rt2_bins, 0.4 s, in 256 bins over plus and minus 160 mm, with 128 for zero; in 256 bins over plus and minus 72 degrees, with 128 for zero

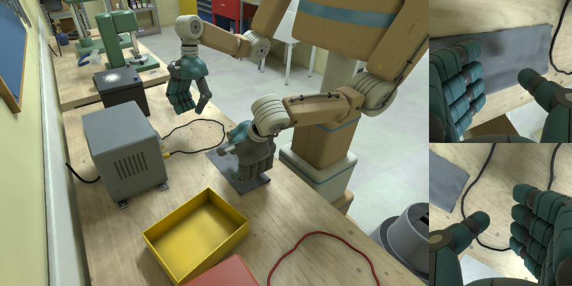R 516 -206 1041, 17 20 -96, 51 -86 -9, 30, tips 0 -29 180, 43 26 183, 14 26 183, -14 26 183, -43 26 183. L 479 54 957, -1 -46 -89, 0 -89 46, 50, tips 0 39 180, 43 -36 184, 14 -36 184, -14 -36 184, -43 -36 184. Camera 823 552 1514, -36 -69 -63, -87 50 -6

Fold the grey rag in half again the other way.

0 128 128 128 128 128 128 206 128 128 128 128 128 128 128 128 128 128 128 128 128 128 128 128 128 118 128 128 128 174 128 128 128 128 128 128 128 128 128 128 128 128 128 128 128
